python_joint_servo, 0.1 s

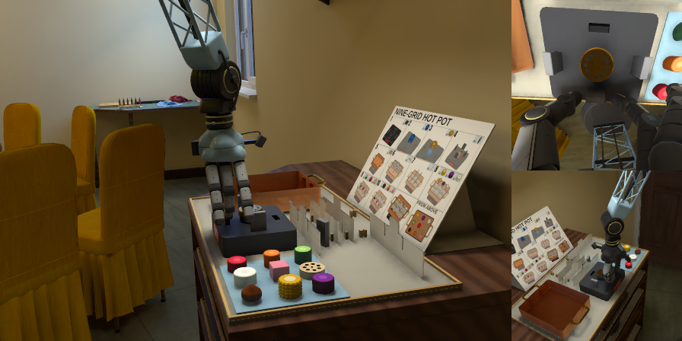R joints 17 42 22 117 -34 26 134, 641 9 97, 2 0 -100, -23 -97 -1, 50, tips 0 -38 176, 30 118 162, 0 35 178, -30 118 162. Torso joints 586. Camera 254 -1009 424, 40 89 -23, 90 -42 -4
arm.servo_j([0.293, 0.739, 0.377, 2.037, -0.596, 0.452, 2.333])
arm.gripper.move(0.050)
arm.move_thumb(0.000, -0.038, 0.176)
arm.move_index(0.030, 0.118, 0.162)
arm.move_middle(0.000, 0.035, 0.178)
arm.move_ring(-0.030, 0.118, 0.162)
torso.move(0.586)

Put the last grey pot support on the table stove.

arm.servo_j([0.314, 0.705, 0.404, 2.040, -0.593, 0.481, 2.277])
arm.move_index(0.030, 0.124, 0.158)
arm.move_middle(0.000, 0.036, 0.178)
arm.move_ring(-0.030, 0.124, 0.158)
